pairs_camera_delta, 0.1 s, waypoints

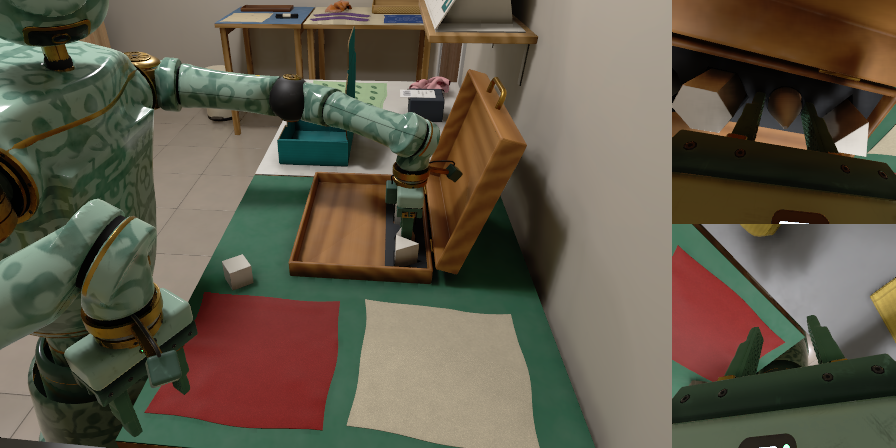R -200 198 513, 0 83 55, -58 45 -68, 54. L 142 19 943, 1 83 55, -10 55 -83, 45. Base. Camera 1360, -1 -83 -56

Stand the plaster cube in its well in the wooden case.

R: position x=+1 y=-1 z=+1 rotation rx=-0.1 ry=-0.1 rz=-0.6 grip=+1 | L: position x=-5 y=-33 z=-25 rotation rx=+0.3 ry=+0.6 rz=+0.3 | base forward=+0 left=+0 turn_left=-0.1
